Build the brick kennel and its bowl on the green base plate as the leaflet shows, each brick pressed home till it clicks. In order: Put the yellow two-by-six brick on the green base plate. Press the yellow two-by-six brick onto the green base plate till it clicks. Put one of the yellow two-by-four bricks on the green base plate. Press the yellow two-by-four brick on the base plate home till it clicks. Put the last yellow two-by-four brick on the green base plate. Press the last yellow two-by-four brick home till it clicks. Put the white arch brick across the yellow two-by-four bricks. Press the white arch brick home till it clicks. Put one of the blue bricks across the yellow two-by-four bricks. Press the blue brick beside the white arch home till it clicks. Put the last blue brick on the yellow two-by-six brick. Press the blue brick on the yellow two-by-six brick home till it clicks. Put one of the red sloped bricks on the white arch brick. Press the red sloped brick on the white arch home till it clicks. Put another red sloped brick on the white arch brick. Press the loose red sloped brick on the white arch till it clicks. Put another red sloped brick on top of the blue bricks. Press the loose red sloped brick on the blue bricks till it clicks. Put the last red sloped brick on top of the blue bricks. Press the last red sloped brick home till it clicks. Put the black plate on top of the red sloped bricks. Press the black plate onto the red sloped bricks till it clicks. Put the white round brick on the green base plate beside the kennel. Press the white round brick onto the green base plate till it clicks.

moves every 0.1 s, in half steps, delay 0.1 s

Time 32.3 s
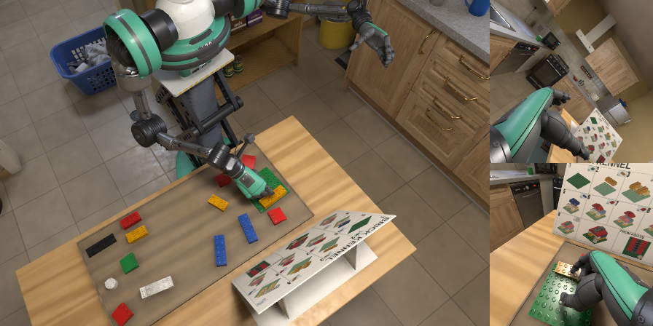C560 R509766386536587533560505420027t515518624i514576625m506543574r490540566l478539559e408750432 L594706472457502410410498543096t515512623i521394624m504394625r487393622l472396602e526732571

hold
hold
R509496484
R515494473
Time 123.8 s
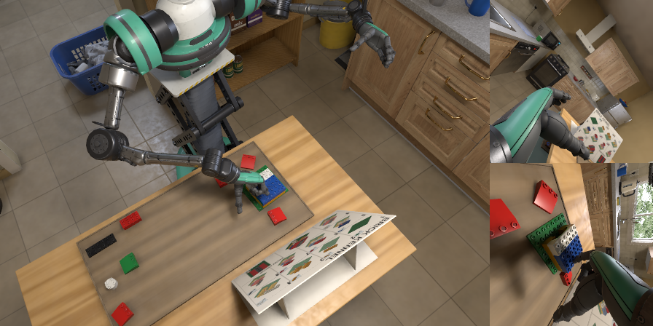C560 R499760370522581445577521560070t515488623i521602625m506544574r490540566l478539560e391719397 L594707471457502410410498543096t515512623i521394624m504394625r487393622l472396602e526732571

R517504515i495504499
R508514506i494505498
R500526500
R498534500
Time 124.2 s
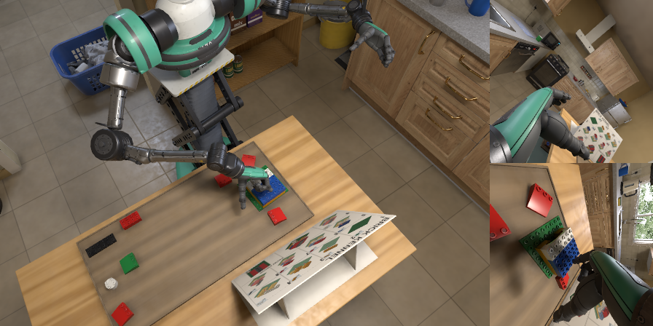C560 R502761372521580444577522560071t515488623i516604624m506544574r490540566l478539560e393721398 L594706471457502410410498543096t515512623i521394624m504394625r487393622l472396602e526732571

R496534502
R496538502i502503499
R498538500i505505499
R498540498
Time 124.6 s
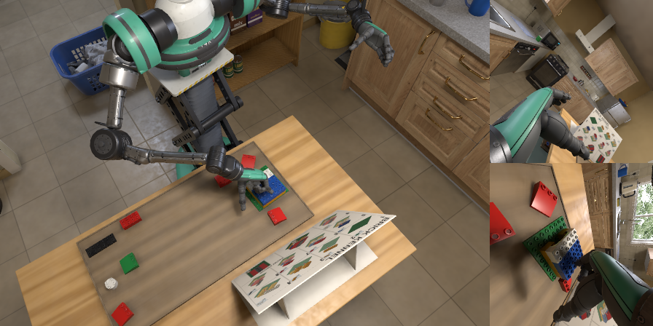C560 R502764373524580445577519561069t515488623i510601624m506544574r490540566l478539560e392722399 L593706472457502410410498543096t515512623i521394624m504394625r487393622l472396602e526732570

Ri506507498
R498534498i507507498
R500518498i508507498
R502498498i509507499
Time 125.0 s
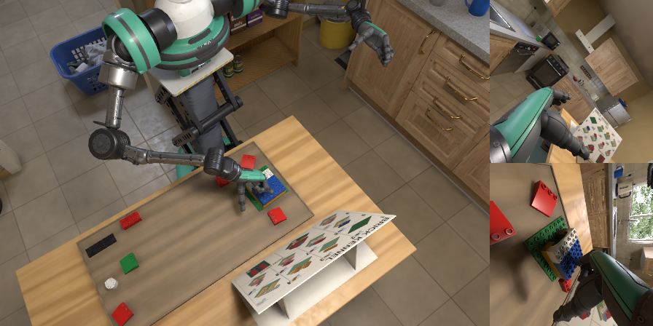C560 R501764373526580445578516561070t515488623i510603624m506544574r490540566l478539560e391722399 L593706472457502410410498543096t515512623i521394624m504394625r487393622l472396602e526732570

R502480498i510506499
R502468498i510506499
R500472500
Ri498498500
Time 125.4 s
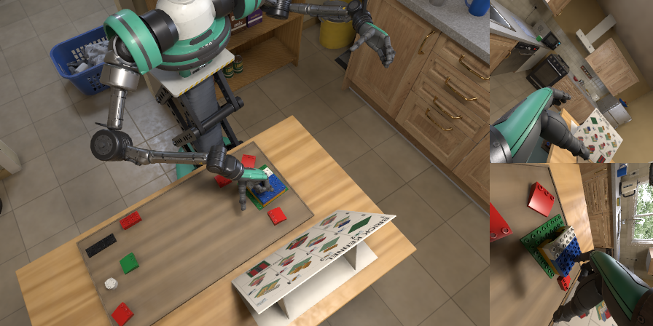C560 R502760372522581445577521561074t515488623i521610622m506544574r490540566l478539560e393720397 L594707471457502410410498543096t515512623i521394624m504394625r487393622l472396602e526732571

Ri495496501
Ri495497501
hold
hold
